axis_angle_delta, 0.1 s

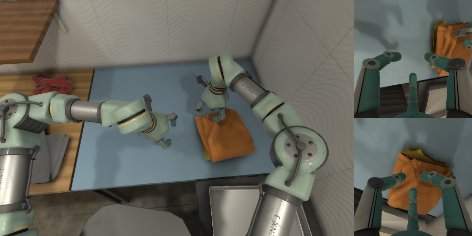R 609 -182 114, 0 0 -100, 24 -97 0, 34, tips 0 -25 147, 22 13 147, -22 12 146. L 492 -26 140, 33 -25 -91, 68 -60 41, 54, tips 0 35 146, 31 -18 147, -30 -18 147. Base. Camera 199 -110 729, 51 8 -86, 14 -99 0

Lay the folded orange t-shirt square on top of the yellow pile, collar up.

right position: -0.9 0.6 -0.4; rotation: 0.02 0.02 1.00 4.1; gripper: 3.5; thumb: 0.0 0.0 0.0; index: 0.0 0.0 0.0; middle: 0.0 0.0 0.0
left position: 0.0 0.0 0.0; thumb: 0.0 0.1 0.0; index: 0.0 0.0 0.0; middle: 0.0 0.0 0.0
base: 0.0 0.0 0.0
